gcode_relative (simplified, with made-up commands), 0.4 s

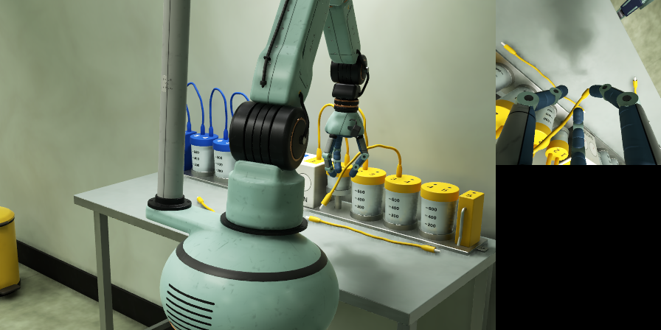R 421 125 201, -6 0 -100, -35 94 2, 39, tips 0 -27 147, 24 14 147, -24 14 147. Base. Camera -970 -802 676, 72 64 -27, 67 -75 0

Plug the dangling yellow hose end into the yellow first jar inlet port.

G91 G1 X4.1 Y31.9 Z-33.8 A1.3 B4.3 C-10.6 S38.9
